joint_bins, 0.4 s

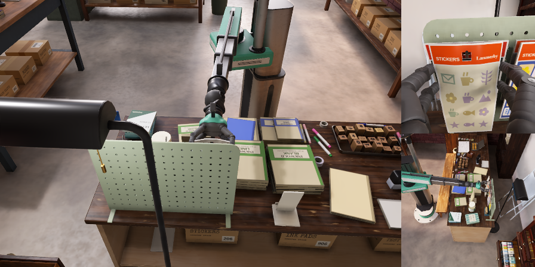R joints -68 142 158 41 -8 50, 412 958 246, 29 95 -10, 96 -29 -1, 100, tips 18 -60 147, 18 57 147, -18 57 147, -18 -58 147. Torso joints 736. Camera 580 1567 888, -16 -73 -67, -98 22 0

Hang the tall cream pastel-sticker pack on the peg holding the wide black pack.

128 130 130 111 125 146 200 128 128 128 128 128 128 128 128 128 128 128 128 128
